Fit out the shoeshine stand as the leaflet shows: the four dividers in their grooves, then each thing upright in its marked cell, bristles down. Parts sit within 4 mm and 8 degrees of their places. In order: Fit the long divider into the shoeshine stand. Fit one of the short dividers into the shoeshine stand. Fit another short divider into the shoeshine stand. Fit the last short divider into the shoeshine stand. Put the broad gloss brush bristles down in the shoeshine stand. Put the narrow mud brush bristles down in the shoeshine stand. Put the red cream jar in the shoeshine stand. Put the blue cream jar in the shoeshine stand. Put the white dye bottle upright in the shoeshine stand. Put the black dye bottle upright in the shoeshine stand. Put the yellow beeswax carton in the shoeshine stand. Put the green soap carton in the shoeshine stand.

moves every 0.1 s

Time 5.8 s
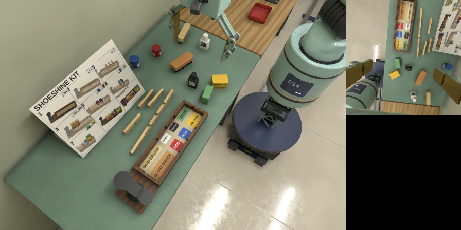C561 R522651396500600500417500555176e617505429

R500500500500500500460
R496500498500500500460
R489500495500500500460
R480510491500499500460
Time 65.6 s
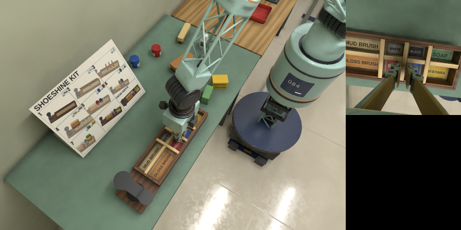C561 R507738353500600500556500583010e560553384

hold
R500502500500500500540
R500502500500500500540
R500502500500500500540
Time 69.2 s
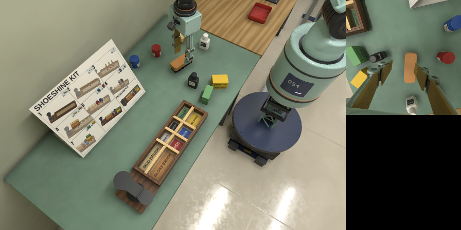C561 R511717452499600498441501580072e568529451

R502516525503493500500
R501515515503497500500
R500509506
hold
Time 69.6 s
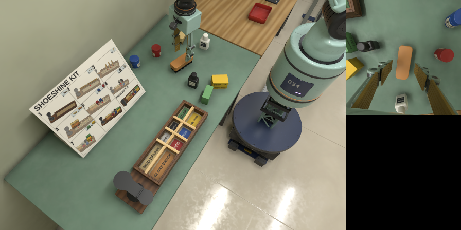C561 R511723459500600499435500576072e564533455

R500500499501500500500
hold
hold
R499507500
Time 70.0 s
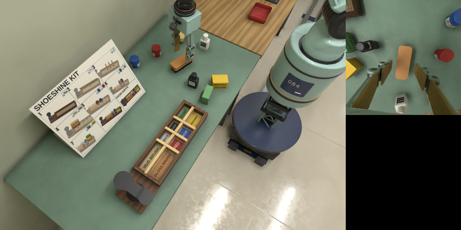C561 R511723459500600500435500576072e564533455

R499515500
R499522500
R500522500500499500500
R499518500
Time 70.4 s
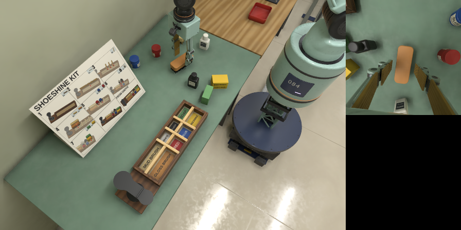C561 R511731459500600500434500575072e557538455

R500511500
R501505500
hold
hold
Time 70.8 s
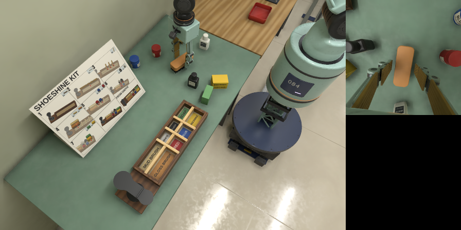C561 R511734459500600500434500575072e555541456

hold
R500500500500500500466
hold
hold
hold
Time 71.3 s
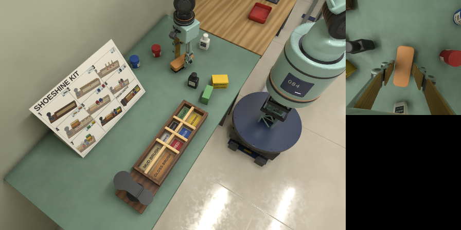C561 R511734459500600500434500575052e555540456

hold
hold
hold
hold
R500493499
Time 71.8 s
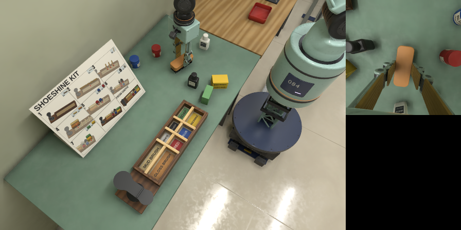C561 R511734459500600500434500575049e555540456

R500481498
R499468492
R497461481500499500500
R494462468500497499500
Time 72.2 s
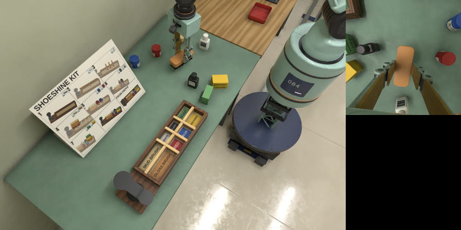C561 R511722455499600500434499575049e564532452

R492467459500497499500
R491474454500497499500
R492479451499497499500
R491482449498497500500
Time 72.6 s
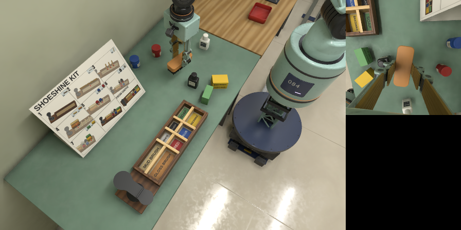C561 R507710436500600502430499572049e572527439

R491485449498497500500
R492488448498497500500
R491491447498497500500
R491492447498497500500
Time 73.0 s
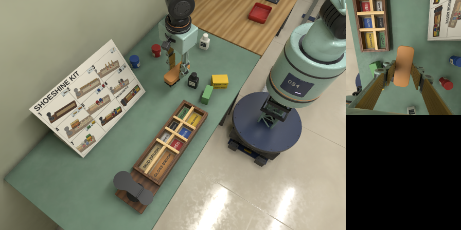C561 R504704413500600502427499569049e574526427

R491493447498497500500
R491495446498497500500
R491496446498497500500
R491497446498497500500
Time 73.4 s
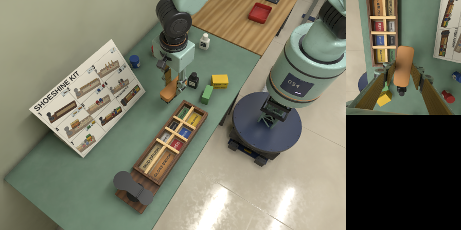C561 R500701390501600502424499565049e574529414

R490499446498497501500
R490501446498497501500
R491502446498497500500
R491504446498497500500
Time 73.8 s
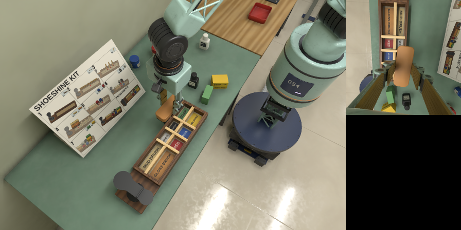C561 R496701367501600502422499562049e572534402

R490505446498497501500
R490507447498497501500
R491510447498497501500
R491515448498497501500
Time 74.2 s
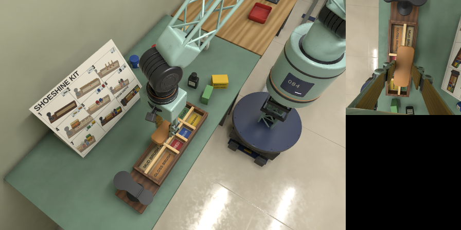C561 R492703344501600502419500559049e569542388

R491518450498497501500
R492524457
R494531468498498501500
R496532481
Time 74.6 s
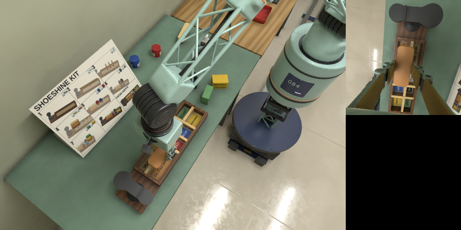C561 R489713325501600502417500556049e564554375

R499528493
R500518499
R500509501498500501500
R500502501
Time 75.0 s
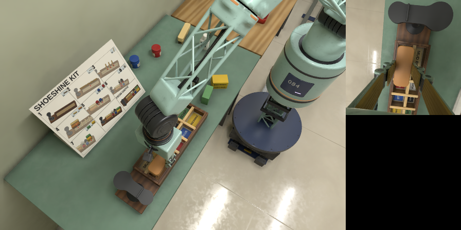C561 R489722323500600500417500555049e561558373

hold
hold
R500505500
R500510501
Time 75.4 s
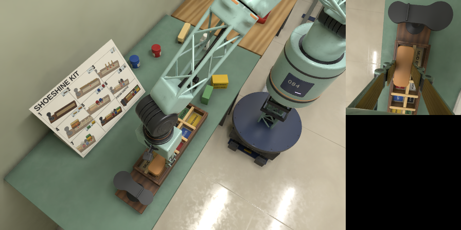C561 R489722323500600500417500555049e561559373

R500515500
R500516500
R500515500
R500512500
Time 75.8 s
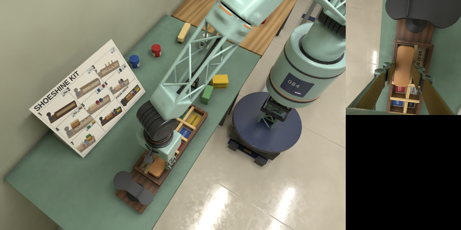C561 R489729323500600500417500555049e559562372

R500506500
R500502500
hold
hold
R500501500500499500540
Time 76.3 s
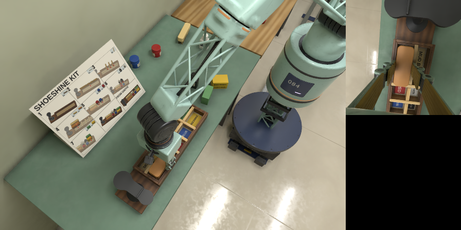C561 R489730323500600500417500555049e558563371

R500501500500499500540
R500501500500500500540
R500501500500500500540
R500499500500500500540
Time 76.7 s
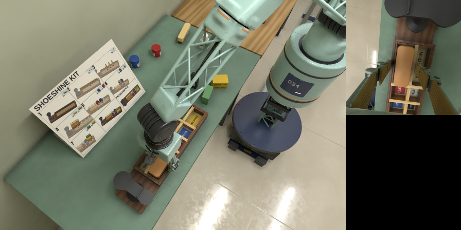C561 R489731323500600500416500555086e558563371

R500499500500500500540
R500500500500500500540
R500500500500500500540
R500500500
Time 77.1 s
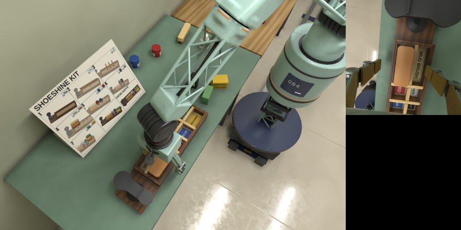C561 R489731323500600500416500555144e558563371

hold
hold
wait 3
R500499500
hold
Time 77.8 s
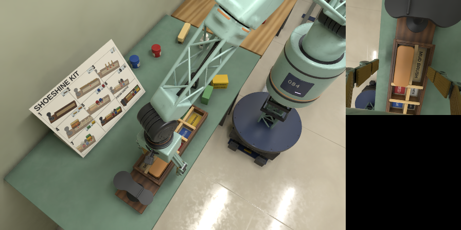C561 R489730323500600500416500555148e558563371

R500494502
R501485505
R503480517500503500500
R506485535500506500500
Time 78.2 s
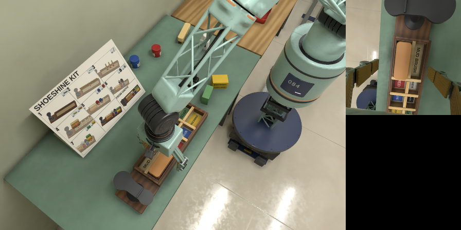C561 R490724329500600500418500557148e560559374

R507491549500509500500
R507494554500511499500
R507495553500511499500
R508496553501511499500
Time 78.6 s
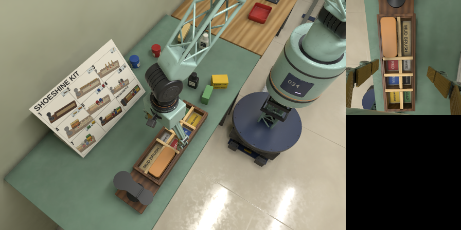C561 R493722352499600498428500570148e562549388

R509496553502511499500
R507497553502511499500
R507498553502512499500
R508498553501511499500
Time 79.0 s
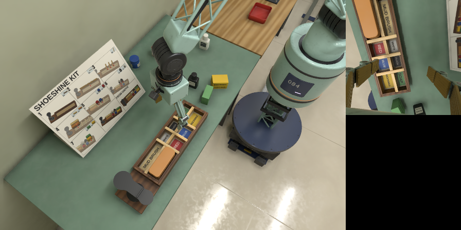C561 R496720375499600499442501581148e562542401

R508498553501511499500
R507499554502511499500
R507499553502511499500
R508499553502511499500
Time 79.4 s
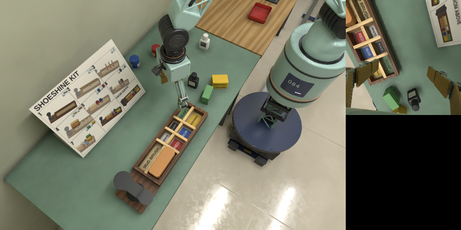C561 R499720395499600498454501589148e563537415

R508499553502512499500
R508499553502512499500
R507500553502511499500
R507500553502511499500
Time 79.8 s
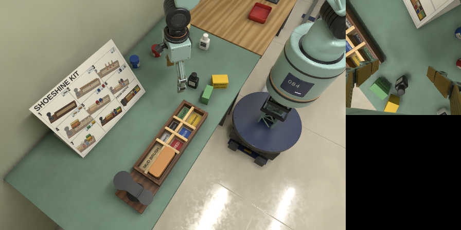C561 R503720421500600498472502596148e563534430

R508500553502511499500
R508500553502511500500
R507501553502511500500
R507501553502512499500
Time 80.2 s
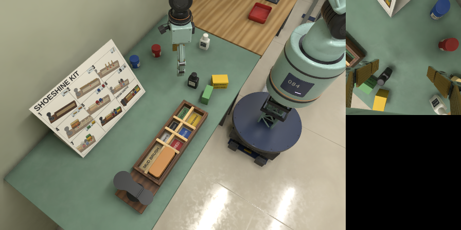C561 R506720445499600498489502599148e564532444

R507501554502512499500
R508501554502511499500
R508501554502511499500
R507502553502511500500
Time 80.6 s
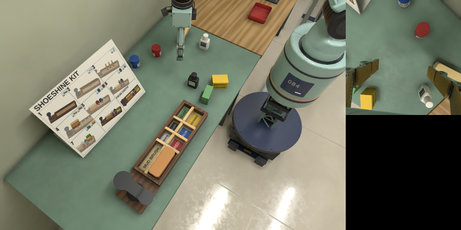C561 R509720468500600498507502600148e565532460

R507502553502511500500
R507503554502511499500
R507504554502512499500
R507504553503512499500
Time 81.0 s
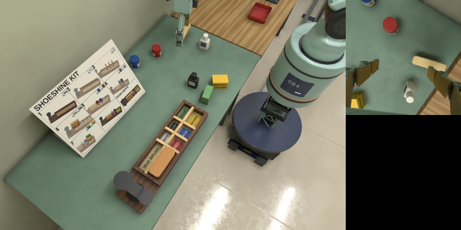C561 R513721491500600498524502597148e567533475

R507504551503511500500
R506505547502509500500
R505506539502507500500
R503508528
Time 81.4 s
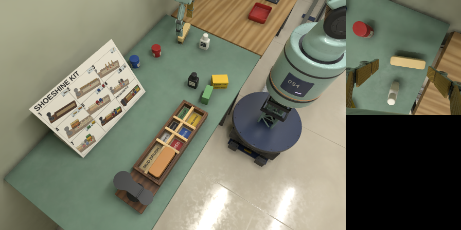C561 R515724510499600498536502593148e568536488

R502507516502501499500
hold
R500501502502500500500
R500500500
